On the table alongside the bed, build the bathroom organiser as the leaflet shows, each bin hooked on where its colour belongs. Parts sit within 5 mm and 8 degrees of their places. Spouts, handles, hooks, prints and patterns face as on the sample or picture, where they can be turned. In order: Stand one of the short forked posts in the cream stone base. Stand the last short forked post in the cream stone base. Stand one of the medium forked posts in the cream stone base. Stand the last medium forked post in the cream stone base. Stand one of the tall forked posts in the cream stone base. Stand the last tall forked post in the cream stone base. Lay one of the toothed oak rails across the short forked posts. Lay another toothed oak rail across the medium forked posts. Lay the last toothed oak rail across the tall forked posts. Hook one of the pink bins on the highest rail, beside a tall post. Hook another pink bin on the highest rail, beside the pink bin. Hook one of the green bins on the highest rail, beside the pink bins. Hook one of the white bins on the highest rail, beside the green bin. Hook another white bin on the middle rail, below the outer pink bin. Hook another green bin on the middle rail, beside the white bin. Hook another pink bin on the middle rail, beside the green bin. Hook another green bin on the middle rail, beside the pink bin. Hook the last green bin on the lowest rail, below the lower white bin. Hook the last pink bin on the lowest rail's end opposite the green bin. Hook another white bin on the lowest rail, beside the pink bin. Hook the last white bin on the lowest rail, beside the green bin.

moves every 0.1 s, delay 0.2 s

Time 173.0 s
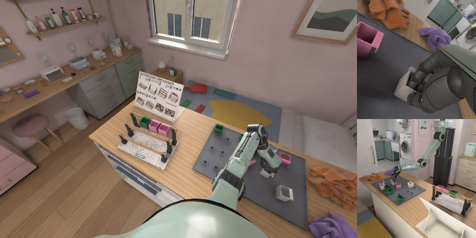C547 R632695343505600493567492426004t520545649i531567650m508568650r487548580e552640299

Rt501507497i498497498m499497498r500500498
Rt501513495i498495497m499495497r500500496
R500498500t502514495m499494497
R500488500i499494498m500494497r500500496
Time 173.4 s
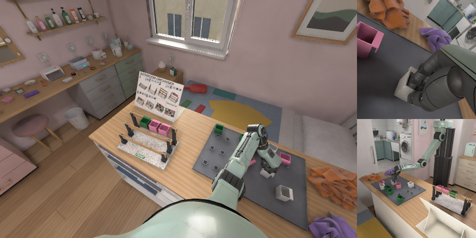C547 R632695343505600494567492426000t519546649i531564650m508566650r487548579e552640299

R500476501r500500497
R499462503i499493498r500500497
R498453507499499500500r500501497
R496452516499496500500
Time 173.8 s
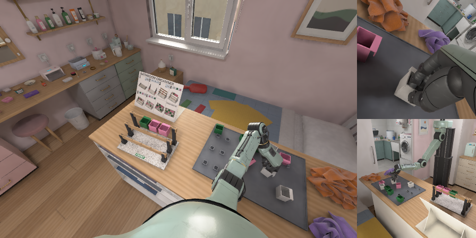C547 R632690343505600494567492426000t520548648i531565650m508566649r487548574e552640299

R493456526500494500500r500501497
R489462536500492500500
R486469542500491500500r500501497
R483475545500490500500
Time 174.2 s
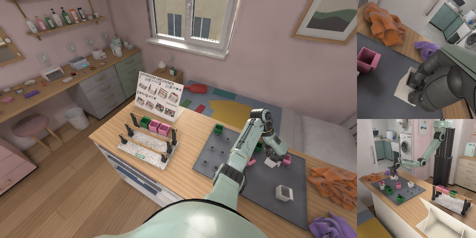C547 R630670350506600494571492430000t520548648i531564650m508566649r487549571e553636305

R481479546500489500500
R478481545500489500500r500502499
R476482545500488500500
R474484545501488500500
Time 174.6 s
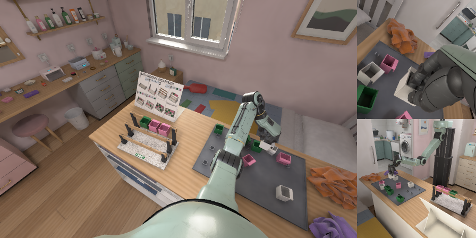C547 R623658369507600494580491441000t520548648i531564650m508566649r487550568e550627315

R472485543501488500500
R469486542501488500500
R467487540501488501500
R465487539500488500500
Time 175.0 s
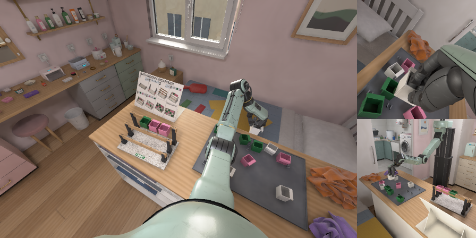C547 R612651389508600496590491457000t520548648i531564650m508566649r487552567e544618325

R463487537500487500500
R460488535501487500500
R458489532501487500500
R456489529501487500500
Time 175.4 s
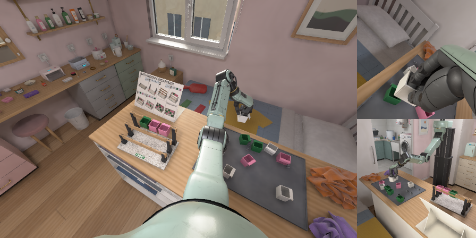C547 R596645407508600497596491474000t520548648i531564650m508566649r487552567e536611332

R455489527501488501500
R454490525500488501500
R452490522500487500500
R451490519501487500500
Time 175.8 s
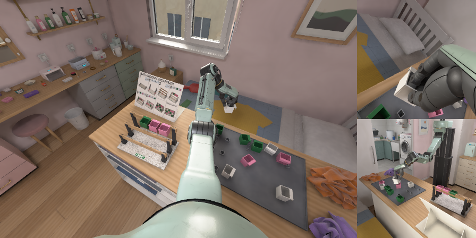C547 R577640420508600499599492493000t520548648i531564650m508566649r487552567e526607336

R450490516501487500500
R449490512500487500500
R447491510500487501500
R447492507500487501500
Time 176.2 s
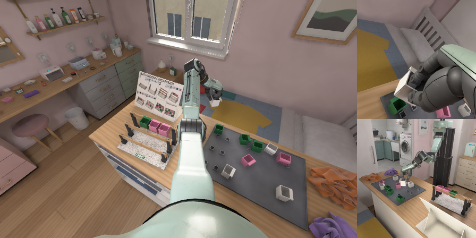C547 R555636429509600501599491513000t520548648i531564650m508566649r487552567e515607338

R447493504500488500500
R447493501500488500500
R447493498500488501500
R447493495500488501500
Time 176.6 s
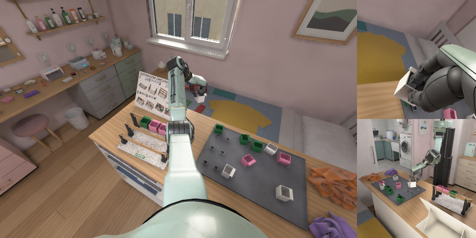C547 R532633433508600502594491532000t520548648i531564650m508566649r487552567e504609337

R447494493500488500500
R447495490500488500500
R448495488500488501500
R449496485500488501500
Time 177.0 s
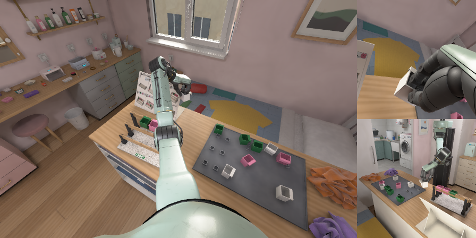C547 R508630431508600504587491549000t520548648i531564650m508566649r487552567e493613334

R449497483500488500500
R450498481500489500500
R450498479499489501500
R451500477499489501500
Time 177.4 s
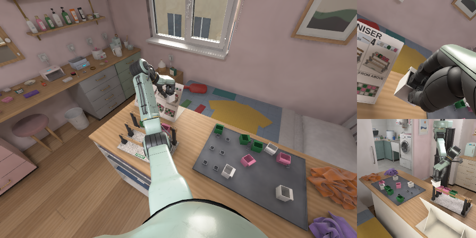C547 R485628425507600506576491564000t520548648i531564650m508566649r487552567e483618328

R452502476500489500500
R453504475500489500500
R454507474499490500500
R455513476500490501500
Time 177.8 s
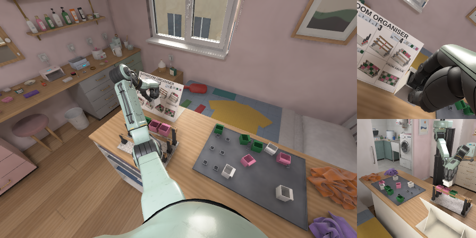C547 R463628415506600507564491576000t520548648i531564650m508566649r487552567e474623321

R457520479500491501500
R464531488500493500500
R472541497499495500500
R481544505
